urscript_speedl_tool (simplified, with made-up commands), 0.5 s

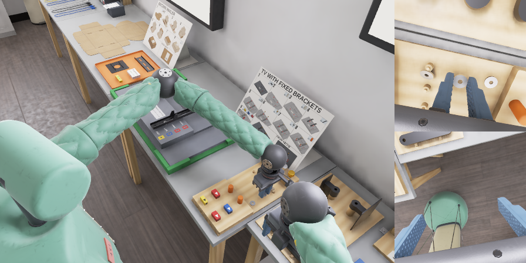R 212 730 334, 0 100 0, 54 0 -84, 110. L 262 987 682, 0 100 0, -84 0 -54, 21. Camera 1019, 0 69 72, 100 0 0

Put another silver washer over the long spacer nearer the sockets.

right: speedl(in_tool([-0.001, 0.001, 0.000, 0.00, 0.00, 0.00]), a=5)
right: rq_move(0)
left: speedl(in_tool([-0.086, -0.008, -0.180, 0.00, 0.00, 0.00]), a=5)
left: rq_move(218)
